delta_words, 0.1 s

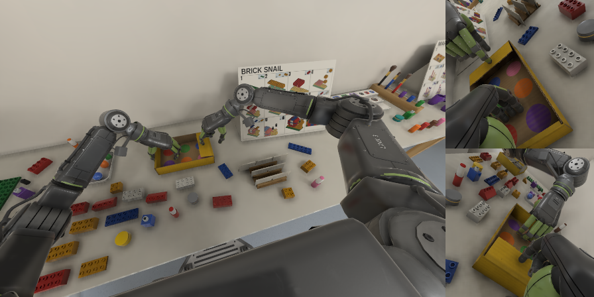R -45 453 399, -12 99 -2, -96 -12 -25, 36, tips 15 12 124, 15 82 125, 6 43 74, -10 40 64, -21 39 59. L -230 497 351, -7 100 -1, -97 -7 -25, 62, tips 15 -5 124, 22 -81 124, 4 -84 124, -13 -80 122, -28 -81 109. Base. Head -15 51. Camera 514, 0 78 63, 100 0 0

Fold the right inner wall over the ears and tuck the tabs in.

R left 8 down 14 near 1 tipaway 0 close 2t500503500i499500500m500500500r500500502l500500500 L left 2 down 13 near 2 tipnear 1 tipleft 2 close 1t500497500i500498502m500499501r500500500l500500500
